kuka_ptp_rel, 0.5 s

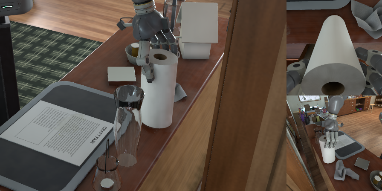R joints -38 41 5 84 -15 43 -98, 589 475 208, 21 21 -95, -66 75 2, 84, tips 0 -56 176, 30 46 178, 0 52 178, -30 45 178. Torso joints 839. Camera 1683 -25 916, -76 32 -56, 35 93 5

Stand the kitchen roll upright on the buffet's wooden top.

PTP_REL {A1 -0.14, A2 1.20, A3 -0.03, A4 -0.36, A5 -0.06, A6 -0.79, A7 0.48}
GRIP(69.5)
